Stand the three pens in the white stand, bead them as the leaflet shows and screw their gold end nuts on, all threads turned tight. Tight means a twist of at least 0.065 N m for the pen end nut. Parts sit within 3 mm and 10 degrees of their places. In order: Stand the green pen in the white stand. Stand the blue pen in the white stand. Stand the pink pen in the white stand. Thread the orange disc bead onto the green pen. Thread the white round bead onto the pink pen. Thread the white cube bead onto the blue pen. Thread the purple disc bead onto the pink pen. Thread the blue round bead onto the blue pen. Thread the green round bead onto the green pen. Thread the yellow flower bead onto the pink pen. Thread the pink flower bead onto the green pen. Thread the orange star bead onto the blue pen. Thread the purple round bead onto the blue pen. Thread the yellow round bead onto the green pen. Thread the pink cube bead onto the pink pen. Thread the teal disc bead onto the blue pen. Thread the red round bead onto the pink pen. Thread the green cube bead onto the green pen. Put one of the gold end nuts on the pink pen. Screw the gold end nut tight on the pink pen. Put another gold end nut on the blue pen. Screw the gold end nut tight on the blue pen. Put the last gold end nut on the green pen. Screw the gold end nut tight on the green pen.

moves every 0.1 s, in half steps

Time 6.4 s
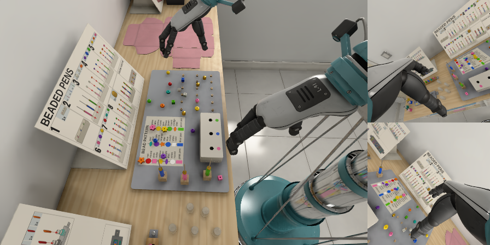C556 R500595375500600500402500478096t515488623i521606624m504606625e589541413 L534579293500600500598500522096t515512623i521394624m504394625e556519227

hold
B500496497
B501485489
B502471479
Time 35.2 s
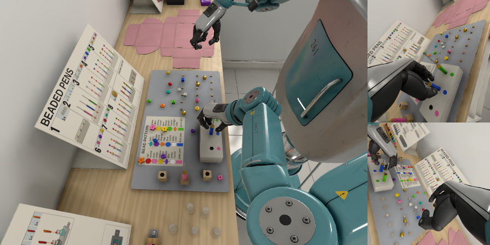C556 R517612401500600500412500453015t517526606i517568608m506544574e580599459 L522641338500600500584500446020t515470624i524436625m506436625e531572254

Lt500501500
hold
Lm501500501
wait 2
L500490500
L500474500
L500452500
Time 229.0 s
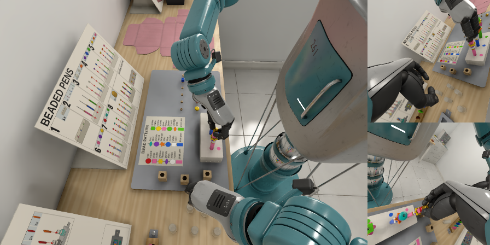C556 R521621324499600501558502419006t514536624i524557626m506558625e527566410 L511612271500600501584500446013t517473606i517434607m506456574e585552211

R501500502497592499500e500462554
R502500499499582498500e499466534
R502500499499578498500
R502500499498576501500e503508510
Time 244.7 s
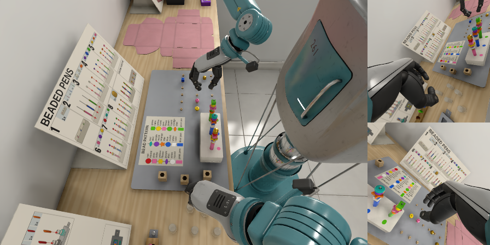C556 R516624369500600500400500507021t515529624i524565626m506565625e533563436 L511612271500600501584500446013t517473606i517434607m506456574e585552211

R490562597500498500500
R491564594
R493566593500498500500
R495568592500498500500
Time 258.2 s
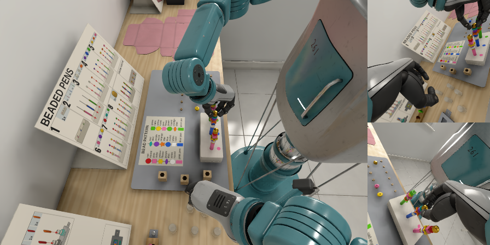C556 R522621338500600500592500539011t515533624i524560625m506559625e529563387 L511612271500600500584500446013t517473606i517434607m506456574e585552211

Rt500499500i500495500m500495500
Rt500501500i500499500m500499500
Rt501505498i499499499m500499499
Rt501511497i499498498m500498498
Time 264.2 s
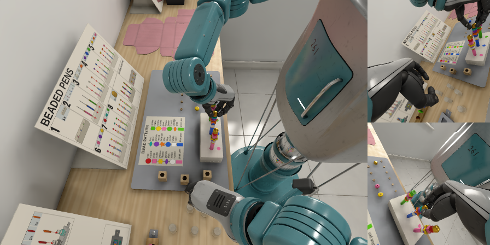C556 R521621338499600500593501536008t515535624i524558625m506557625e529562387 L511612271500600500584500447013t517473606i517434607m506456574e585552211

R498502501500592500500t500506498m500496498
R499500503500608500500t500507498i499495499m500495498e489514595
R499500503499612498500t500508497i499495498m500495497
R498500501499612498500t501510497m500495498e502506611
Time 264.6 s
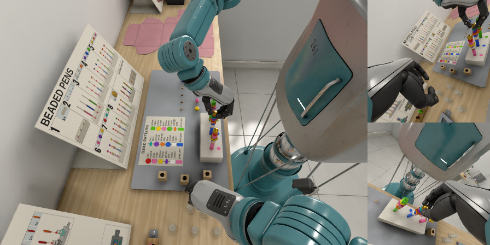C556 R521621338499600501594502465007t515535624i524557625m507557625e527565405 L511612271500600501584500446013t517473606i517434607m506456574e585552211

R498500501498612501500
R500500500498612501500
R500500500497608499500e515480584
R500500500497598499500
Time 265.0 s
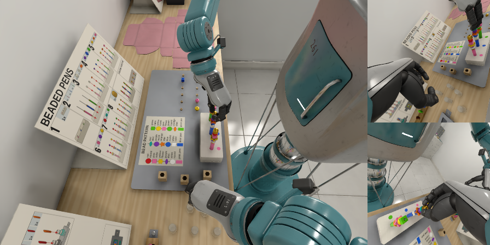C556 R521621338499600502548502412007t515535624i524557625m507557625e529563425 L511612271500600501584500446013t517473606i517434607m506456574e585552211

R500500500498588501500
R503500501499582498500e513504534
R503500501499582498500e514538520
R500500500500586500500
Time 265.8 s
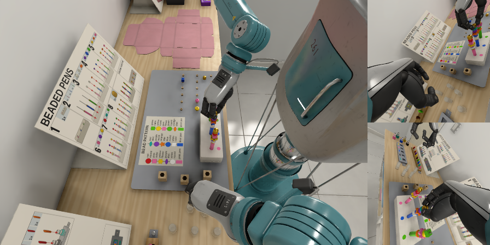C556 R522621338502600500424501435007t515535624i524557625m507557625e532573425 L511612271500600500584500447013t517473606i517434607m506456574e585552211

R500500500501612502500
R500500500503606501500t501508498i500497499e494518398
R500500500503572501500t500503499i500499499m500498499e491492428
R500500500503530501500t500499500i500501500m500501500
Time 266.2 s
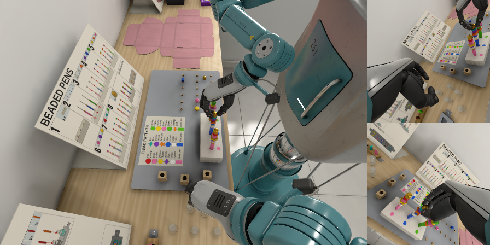C556 R521621338501600498400501509008t515535624i524557625m507557625e530577408 L511612271500600500585500447013t517473606i517434607m506456574e585552211

Rt500499500e493482490
R501500502503496501500t500498500i500502500m500502500
R500500500503458501500t500498500i500503500m500503500e491468536
R500500500500416500500t500497500i500504500m500504500
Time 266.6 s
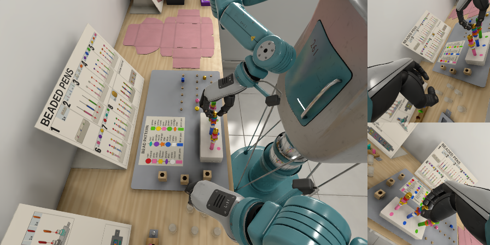C556 R521621338501600499400501507012t515533624i524559625m507559625e529573409 L511612271500600500584500446013t517473606i517434607m506456574e585552211

R501500502499394498500t500498500m500504500
R501500502499388498500m500503500
R500500500500388500500
R500500500500388500500
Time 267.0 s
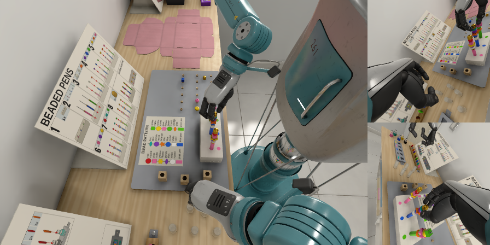C556 R522621338501600501429502430018t515530624i524563625m507563625e530565427 L511612271500600501584500446013t517473606i517434607m506456574e585552211

R500498500499400498500
R498496501497414499500
R497498499497422499500
R497498499497424499500
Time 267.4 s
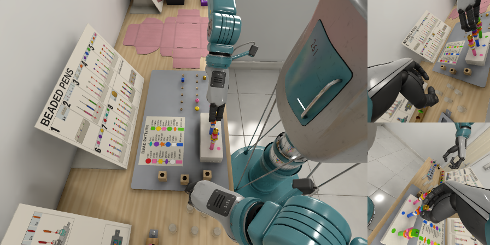C556 R522621338500600502481502402018t515530624i524563625m507563626e530556431 L511612271500600500585500447013t517473606i517434607m506456574e585552211

R497498499499424498500e496526479
R499500498500420500500e498556470
R502500499500408500500
R500500500500396500500
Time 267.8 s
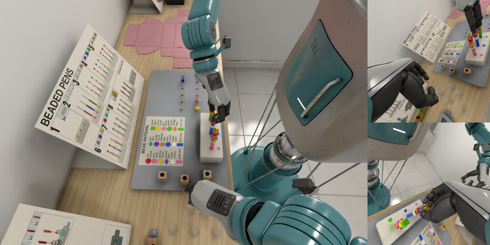C556 R521621338500600502546501411018t515530624i524563625m507563626e529564424 L511612271500600500584500447013t517473606i517434607m506456574e585552211

R499500498500388500500
R502500499500388500500
R502500499500388500500e494490391
R500500500501388502500
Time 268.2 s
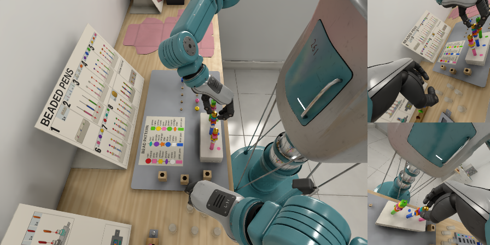C556 R522621338500600500596500472018t515530624i524563625m507563626e527566404 L511612271500600500585500447013t517473606i517434607m506456574e585552211

R498500501502388504500
R498500501504398503500t500503500i500498500m500496500e511480414
R498500501504438503500t500505500i500496500m500494500
hold
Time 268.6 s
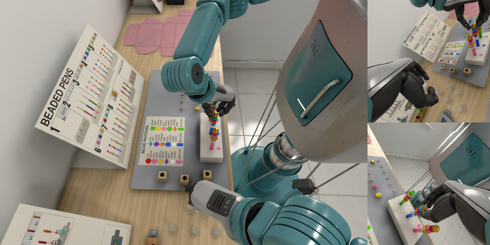C556 R522621338500600500593500537013t515533624i524561625m507560626e529563387 L511612270500600500584500447013t517473606i517434607m506456574e585552211

R498500501501496502500t500504500i500496500m500494499
Rt500499500i500496500m500499499
R500502500i500496500
Ri500495500
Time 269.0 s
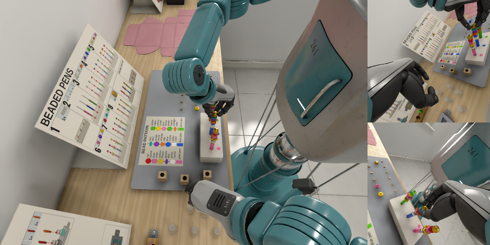C556 R521621338499600500592501539010t515532625i524557625m507558625e529562387 L511612271500600500584500446013t517473606i517434607m506456574e585552211

Rt500503500i499500500m499499500
Rt501508498i499499499m499497499
R500500500500510500500
R500500500500550500500t501506498
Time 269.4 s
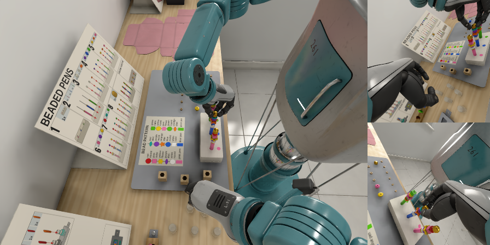C556 R521621338499600500592501538008t515534624i524557625m506558625e529563387 L511612271500600500584500447013t517473606i517434607m506456574e585552211

R500500500500590500500i499497499m500497499e489514568
R498500501500608500500t501506498i499496498m500496498
R498500501500610500500t501508498e497512605
R500500500498612501500t501509498i499495499m500495498
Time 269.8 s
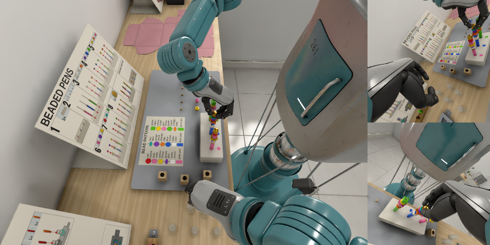C556 R521621338499600502594502467008t515534624i523556625m506557625e527565404 L511612271500600500584500446013t517473606i517434607m506456574e585552211

R500500500498612501500t501510497e508502610
R500500500497612499500
R500500500497608499500i499495498
R500500500497598499500e514472567
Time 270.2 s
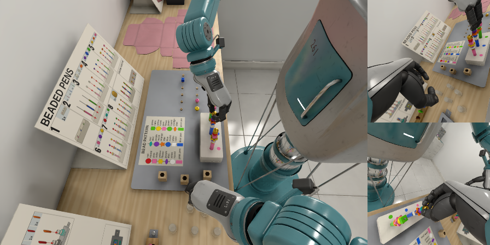C556 R521621338500600502541502409007t515535624i523556625m506557625e529565425 L511612271500600501584500446013t517473606i517434607m506456574e585552211

R500500500498588501500
R501500502500584500500e509488531
R503500501499582498500
R502500499497582499500
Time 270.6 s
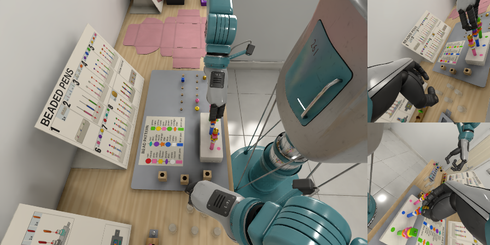C556 R522621338501600502480502402007t515535624i523556625m506557625e531561432 L511612271500600501584500447013t517473606i517434607m506456574e585552211

R499500498498590501500
R499500498500604500500
R497498499498610501500
R497498499499612503500
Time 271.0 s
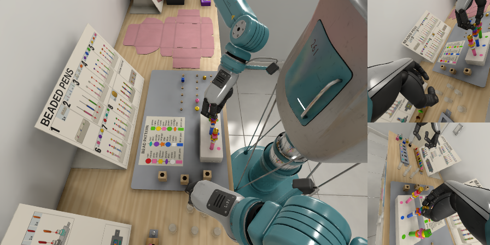C556 R522621338502600501427502432007t515535624i523556625m506557625e531570426 L511612271500600500584500447013t517473606i517434607m506456574e585552211

R499500498501612502500e493540401
R502500499502612499500t501508498i499496499e492520394
R502500499503580501500t500504499i500498499m500498499e491496420
R500500500503536501500t500499500i500500499m500501500e493484459
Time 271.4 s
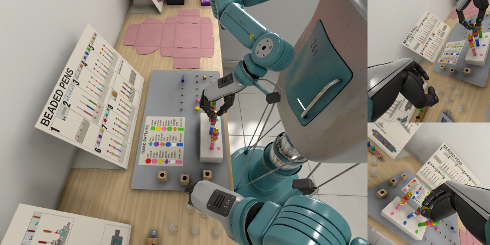C556 R521621338501600498400501508008t514534624i524556625m506558625e530575408 L511612270500600500585500447013t517473606i517434607m506456574e585552211

Ri500501500e494480487
Rt500499500i500502500m500502500
R500500500502468499500t501498500i500503501m500502500e493474526
R500500500502424499500t501497500i500504500m500504500
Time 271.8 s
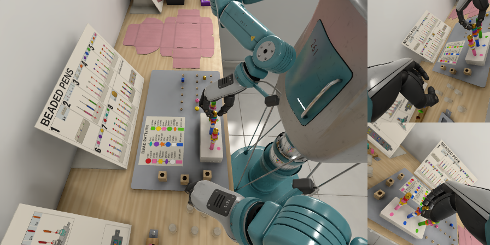C556 R521621338501600499400501504012t514533624i524558625m506560625e528571408 L511612271500600500584500447013t517473606i517434607m506456574e585552211

R501500502500396500500m500503500
R501500502498388501500t500499500i500503500
R501500502500386500500m500501500
R500500500499388498500i500502500
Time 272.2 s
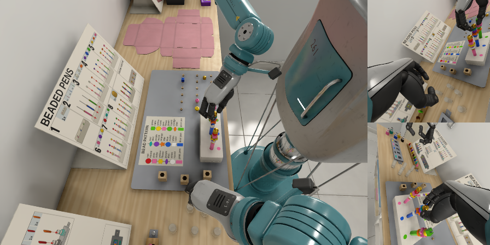C556 R522621338501600501426502432017t515530624i524562625m506563625e530564427 L511612271500600500584500446013t517473606i517434607m506456574e585552211

R500498500499398498500
R498496501497414499500
R497498499497422499500
R497500499497426499500
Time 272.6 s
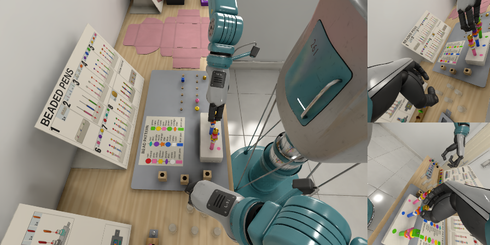C556 R522621338501600502484502401018t515530624i524563625m506563625e530555431 L511612271500600500585500447013t517473606i517434607m506456574e585552211

R496498497499428498500
R499498498500426500500e497550477
R502500499500414500500
R501502502500400500500
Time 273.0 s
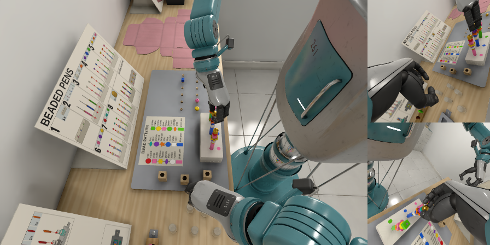C556 R521621338500600502539502408018t515530624i524563625m506563625e529562425 L511612271500600500584500447013t517473606i517434607m506456574e585552211

R499500498500390500500
R501500497500388500500
R502500499500388500500
R500500500501388502500e499486391
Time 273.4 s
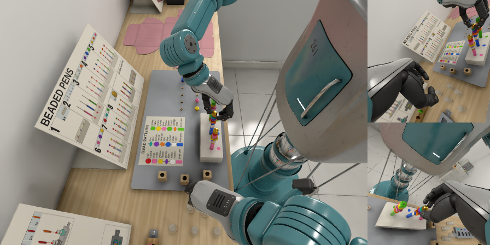C556 R521621338500600500593500464018t515530624i524563625m506563625e527565406 L511612271500600500585500447013t517473606i517434607m506456574e585552211

R500500500501388502500
R500498500504390503500t500501500m500499500
R498500501504420503500t500505500i500496500m500495500
R498500501502464504500
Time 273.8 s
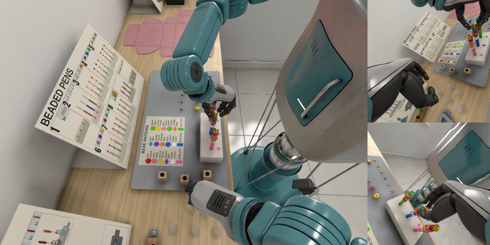C556 R522621338500600500593500536016t515532624i524563625m506562625e529563387 L511612270500600500585500447013t517473606i517434607m506456574e585552211

Rt500505500i500495500m500495500
Rt500505500i500495500m500495500
Rt500499500i500499500m500495500
Rt501504498i500499499m500499499
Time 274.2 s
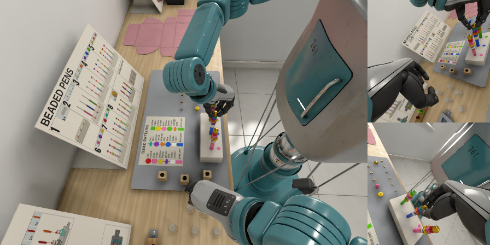C556 R522621338499600500592501539009t515534625i524559626m507557626e529562387 L511612271500600500584500446013t517473606i517434607m506456574e585552211

Rt501509497i499498499m500498498
hold
Ri499497499
Rt501506498
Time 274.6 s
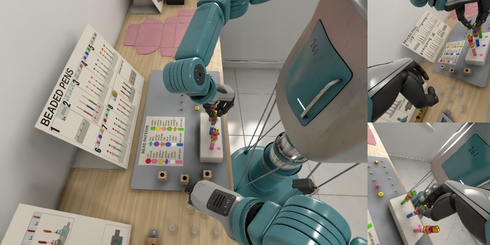C556 R521621338499600500592501539008t515536624i524559626m507558625e529562387 L511612271500600500584500447013t517473606i517434607m506456574e585552211

R500500500500512500500m499496498e497496508
R500500500500552500500t500507498i499496499
R498500501500592500500e489510571
R498500501499610498500t501508498
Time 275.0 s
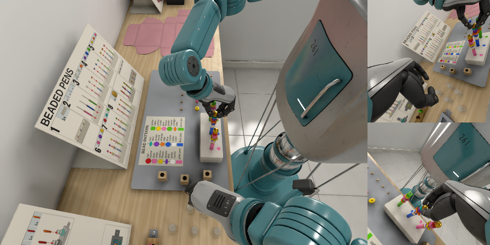C556 R521621338498600501599502515008t515536624i524559625m506557625e527563394 L511612270500600501584500447013t517473606i517434607m506456574e585552211

R498500501499612498500t501509497i499495498e497512605
R500500500499612498500t502510497m500496498
R500500500500612500500e509498607
R501500502498612501500
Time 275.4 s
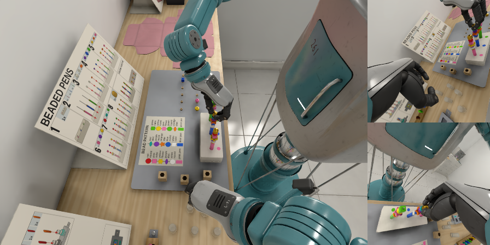C556 R521621338499600502572502431007t515536624i523559625m506557625e528565416 L511612271500600501584500446013t517473606i517434607m506456574e585552211

R501500502498608501500
R500500500497598499500e512468563
R500500500497588499500
R502500499497582499500e512502532
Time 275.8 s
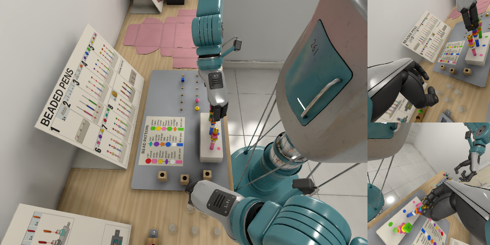C556 R521621338500600502515502401007t515536624i523559625m506557625e530558430 L511612271500600501584500446013t517473606i517434607m506456574e585552211

R503500501497582499500e513536522
R500500500500586500500
R499500498500596500500
R499500498500606500500
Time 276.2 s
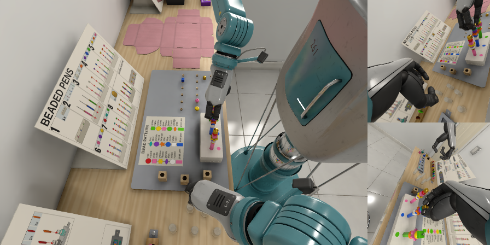C556 R522621338501600501455502410007t515536624i523559625m506557625e532566431 L511612271500600500584500446013t517473606i517434607m506456574e585552211

R499500498499612503500
R497500499501614502500
R499500498501612502500e494542400
R500500500503608501500t500508498i500496499m500497499e494516398
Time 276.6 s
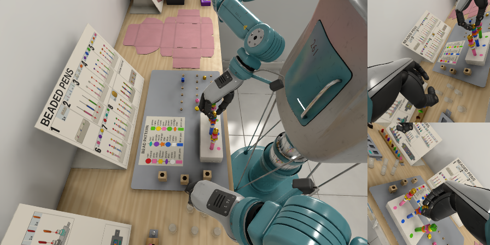C556 R521621338501600499402501480007t515536624i523559625m506557625e531576416 L511612271500600500585500447013t517473606i517434607m506456574e585552211

R501500502503572501500t500503500i500499500m500499500e493492428
R500500500503530501500t500499500i500501500m500501500e493482468
hold
R501500502502494499500t501498500i500502500m500502500e494480501
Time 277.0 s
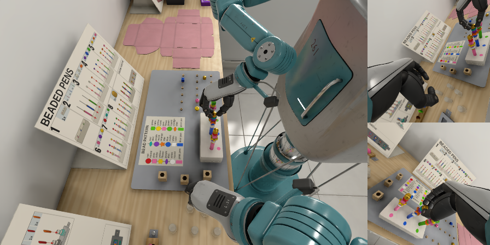C556 R521621338501600499401501512010t514534624i524560625m506558625e530575406 L511612271500600500584500447013t517473606i517434607m506456574e585552211

R500500500502458499500t501498500i500503500m500502500e491468536
R500500500500416500500t501497500m500503500
R501500502500394500500
R501500502500388500500m500502500
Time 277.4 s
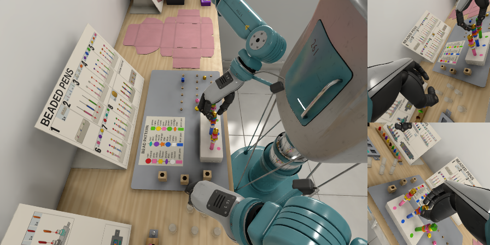C556 R521621338501600500407501463015t515532624i524562625m506561625e529568419 L511612271500600500584500446013t517473606i517434607m506456574e585552211

R500500500499388498500t500499500
R500500500499390498500m500501500
R498498501497402499500m500501500
R498498501497416499500
